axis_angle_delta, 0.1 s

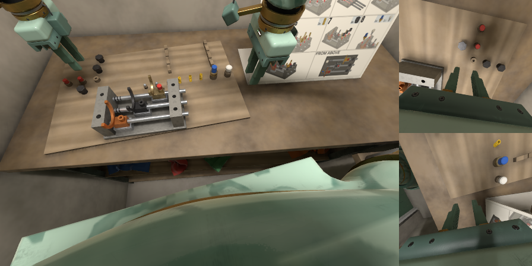R 415 -223 968, 0 1 -100, 99 -11 0, 30. L 604 237 951, -1 -1 -100, 99 -11 -1, 29. Base. Camera 166 -15 1251, 39 -10 -91, -25 -97 0

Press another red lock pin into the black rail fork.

right position: 0.0 0.0 0.0; rotation: -0.75 -0.51 -0.43 0.1
left position: 2.4 4.1 -2.8; rotation: 0.64 -0.76 0.08 0.5
base: 0.0 0.0 0.0
